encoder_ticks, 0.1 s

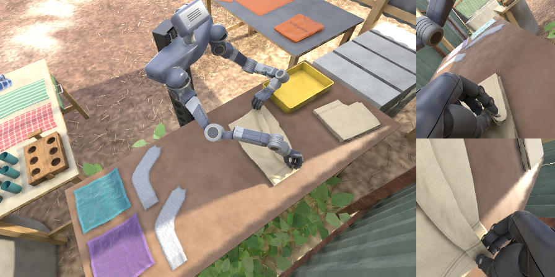R joints 19 73 -61 34 65 -55 -66, 751 -220 851, 35 -38 -86, 46 87 -19, 1, tips 17 44 122, 21 61 125, 4 59 125, -13 55 122, -28 57 109. L joints 35 48 -56 79 98 -103 -77, 414 78 872, -16 -29 -95, 41 85 -33, 0, tips 14 -51 120, 27 -56 125, 4 -61 126, -12 -54 122, -28 -54 109. Torso joints 520. Base. Camera 697 -827 1959, -33 43 -84, 86 50 -9
2261,2879,1351,2438,2787,1427,1293,1,17,44,122,21,61,125,4,59,125,-13,55,122,-28,57,109,2447,2594,1416,2947,3158,881,1168,0,14,-51,120,27,-56,125,4,-61,126,-12,-54,122,-28,-54,109,520,0,0,2048

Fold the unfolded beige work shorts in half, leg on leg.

2238,2881,1345,2407,2779,1438,1291,0,21,74,104,20,39,116,5,50,120,-13,55,122,-28,57,109,2458,2582,1409,2898,3156,879,1106,0,20,-76,104,20,-38,117,5,-48,120,-12,-54,122,-28,-55,109,520,0,0,2048
